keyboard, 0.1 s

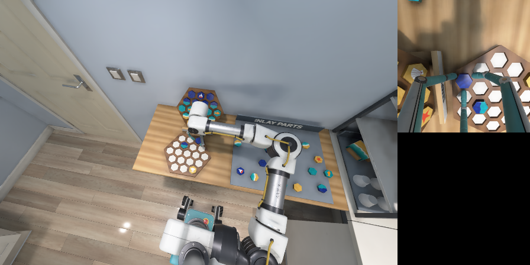R 0 844 401, 0 100 0, -66 0 -75, 46, tips 0 -27 199, 25 15 199, -27 16 199. Base. Camera 877, 0 88 47, 100 0 0

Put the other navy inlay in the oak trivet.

> d11 r12 s4 e1 thumb 0 -2 0 index 2 1 0
